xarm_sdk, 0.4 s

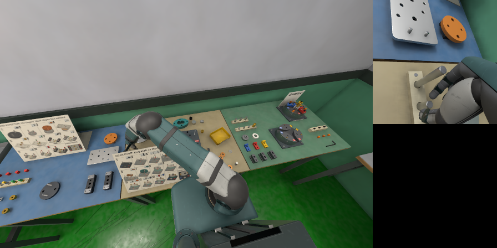R 490 447 57, -16 -15 -98, 70 68 -22, 11, tips 15 29 124, 15 66 126, 7 44 74. Base. Camera 13 159 900, 59 -12 -80, -20 -98 0
arm.set_servo_cartesian([489.9, 447.2, 56.6, -167.3, -0.1, 134.5])
arm.set_gripper_position(98)
arm.move_thumb(15.4, 28.6, 124.2)
arm.move_index(14.9, 65.7, 125.6)
arm.move_middle(6.6, 43.6, 73.7)
base.move(0.0, 0.0, 0.0)

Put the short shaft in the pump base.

arm.set_servo_cartesian([489.7, 446.4, 48.0, -167.5, 0.0, 134.5])
arm.set_gripper_position(59)
arm.move_thumb(15.4, 32.6, 124.2)
arm.move_index(15.9, 59.7, 125.6)
arm.move_middle(6.5, 43.9, 73.6)
